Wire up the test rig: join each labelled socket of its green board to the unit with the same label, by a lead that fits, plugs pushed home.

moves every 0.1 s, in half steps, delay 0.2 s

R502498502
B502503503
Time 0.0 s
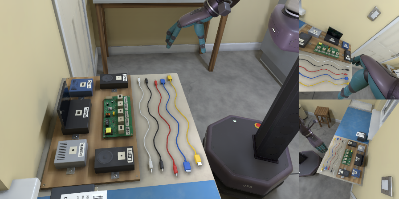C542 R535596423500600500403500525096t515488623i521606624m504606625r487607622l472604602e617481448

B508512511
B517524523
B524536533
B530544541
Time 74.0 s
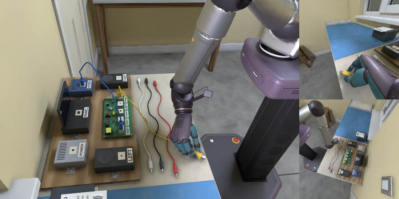C542 R545660362550580466444500417000t516536625i516559626m506544572r490540564l479539557e548538385

Rt501515495i502486495m500500497r500500497l500500498
Rm500500497r500500497l500500498
hold
Rm500500497r500501497l500501498
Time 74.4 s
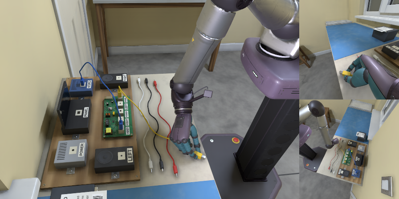C542 R545660362550580466444500417001t516536625i516559626m506544568r490540560l479540554e548538385

R502498501503500499500
R500494500513500494500
R499492497524500485500m500501498r499501499l500501499
R498490495541500472500e547472455
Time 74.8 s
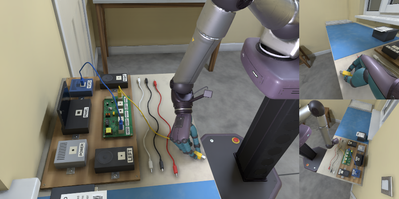C542 R545660362551580467444501417001t516536625i516559626m507544565r490541557l479541552e548538385

R496492492555500464500e559480440
R494494492563500458500t501516494i503484494m500500499r500502499e563496427
R493496491568500456500t501519493i503482493
R492498493568500456500t502522492i504479492
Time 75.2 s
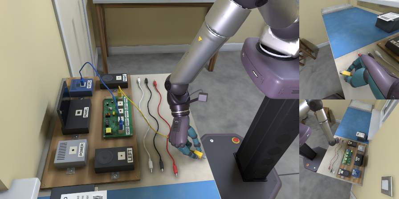C542 R545659361563576485447529420002t516536625i516559626m507545563r490542556l478542551e555534379

R494500494568500458500t501519493i503482493
R497500497557502463500t501516495i502485495
R499500497546502471500t501514496i500486495
Rt502517494i502483493
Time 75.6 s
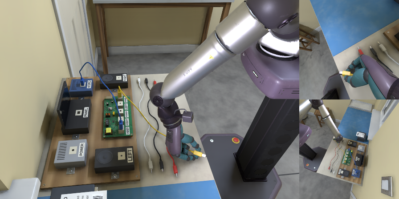C542 R545659361581558512460568439001t515536624i517559626m507545563r490543556l478542551e563539367

R502500501513500492500t502515495i502485495
hold
R501498503
hold
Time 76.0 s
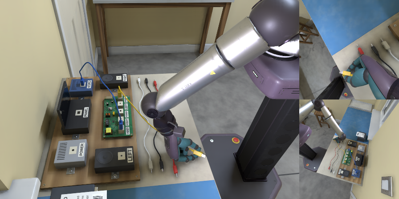C542 R545658361586547520467581451001t515536625i516560626m507545563r490543556l478542551e565546362

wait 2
Rt502514495
Rt501507497i500492497m500500502r500499502l500499501
Rt501495499i499503499m500499507r500498506l501498506
Rt501488500i499510499m500497508r500499506l501498505
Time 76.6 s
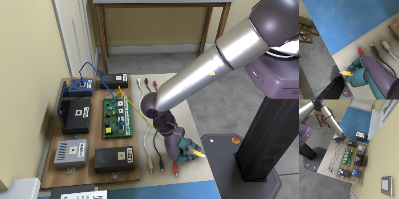C542 R545658361586547520467581452001t515536625i516560626m507545563r490543556l478542551e565546362

Rt500487500i499511500m500499508r500499504
Rr500500502l500500502
R502500501t500497500i499509501m499501503r500500502
Ri499509501r500500502l500500502
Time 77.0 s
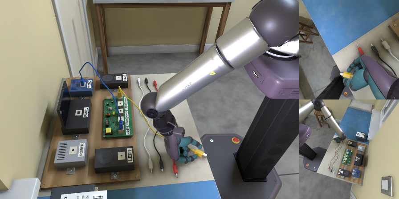C542 R545658361586547520467581452014t515524624i516564625m507542572r490541562l479539556e565546362

Ri499510501r500500502l500500502
Ri499511501
Ri499512501r500499501
Ri498512501r500499501
Ri498513501
Ri498514501r500500501
hold
Ri498515501
Ri498516500
R502500501495500502500
R501494503489500507500i498517501
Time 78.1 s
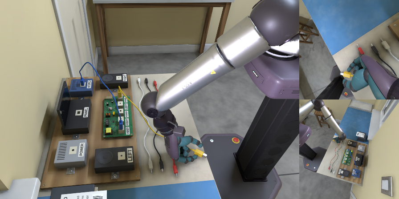C542 R545658361586547520467581451017t515523624i516566625m506543574r490541566l478539559e565545362

R499486504480500514500i497517501
R497480509469500521500
R493474514455500531500
R488474523443500537500
